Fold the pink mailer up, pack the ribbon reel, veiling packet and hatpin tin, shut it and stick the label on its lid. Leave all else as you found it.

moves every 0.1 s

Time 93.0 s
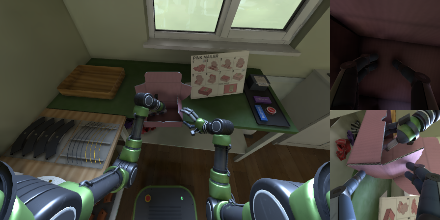C552 R528654362430524568483403516088t500447645i512553646m488551647e555659249 L487667379493594533600506505031t500525646i512477647m488477646e454652285 E500552

R488496503503495478500t500505500i500495500m500495500
R490495507503495477500t500505500i500495500m500495500
R491494508503495477500t500505500i500494500m500495500 Lm500500502
R492496509503495477500t500505500i500494500m500495500
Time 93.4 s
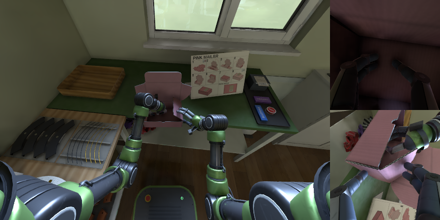C552 R526653363433536565462408512079t500452645i512549646m488547647e555659255 L487667379492594533600506505030t500524646i512477647m488476646e454652285 E500552

R492497510502496477500t500505500i500494500m500495500
R493499510502496476500t500505500i500494500m500495500
R494501510501496477500t500505500i500494501m500495500
R495503510500496477500t500505500i500494501m500495500
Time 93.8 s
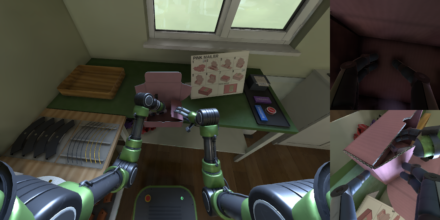C552 R524653366442552563437422506067t500458645i512544646m488540647e554659262 L487667379492594533600506505030t500524646i512477647m488477646e454652285 E500552

R496505511500496477500t500505500m500495500 Lt500499500
R496507511499497477500t500505500i500499500m500495500 Lm500500503
R497510511499497477500t500505500i500501500m500495500
R498512511498496477500t500505500m500495500
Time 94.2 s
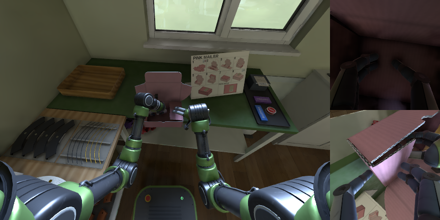C552 R523655370454565560420440504058t500464645i512543647m488535647e551657268 L487667379492594533600506506029t500523646i512477647m488477647e454652285 E500552

R498513511498496477500t500505500m500495500 Lm500500502
R498514511497496477500t500505500m500495500
R499514510497496477500t500505500m500495500
R499514508496496477500t500505500m500499500
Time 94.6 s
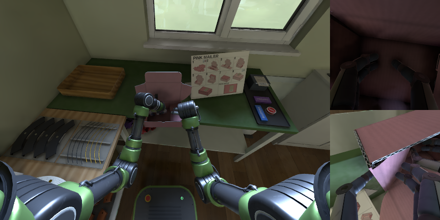C552 R523659373470577557407463501051t500469645i512544647m488531647e547656273 L487667379492594533600507506029t500523646i512477647m488478647e454652285 E500552

R500514506495495477500t500504499i500497500m500497499
R500513504495495477500t500504499i500496500m500495499
R500512503495495479500t500504499i500495500m500493499
R501510503497496484500i500496500
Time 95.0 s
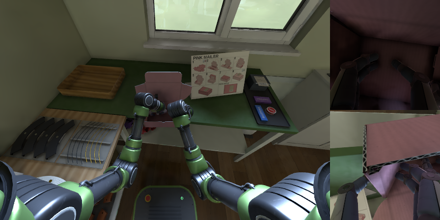C552 R523663374485584552401484497045t500474645i512541647m488529646e544655276 L487667379492594533600507506029t500523646i512477647m488478647e454652285 E500552

R503508503498498491500t500503500i500496500m500495500 Lm500499502
R505506503t500505499i500496499m500495500 Lm500499501
R507504502t500505499i500496499m500494499 Lm500498501
R506501502t500506498i500495499m500493499
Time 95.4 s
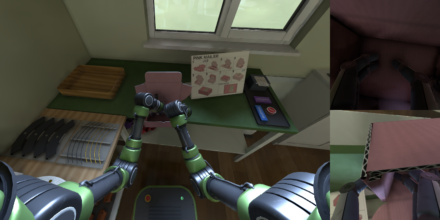C552 R524665375493586550400495495035t500479644i512536646m488525646e543655276 L487667379492594533600506505029t500523646i512477647m488478646e454652285 E500552

Rt500505499i500495500m500492499 Lt500501500
Rt500505499i500495500m500491499
R501499500t500505499i500495499m500490498
R501500500500500496500t500506499i500495500m500490498
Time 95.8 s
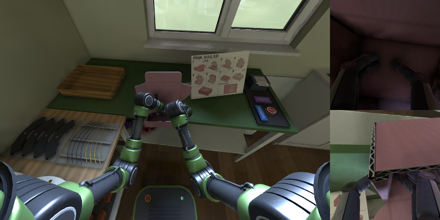C552 R525665375493587550400495495027t500483643i512531646m488523646e543655276 L487667379492594533600506505029t500523645i512477647m488478646e454652284 E500552

R500501500500500493500t500507498i500495499m500490497
R499503500500500489500t500508498i500495500m500488498
R498505500500500489500t500509497i500495499m500487497
R499505500500500491500t500510497i500494499m500486497 Lm500498503
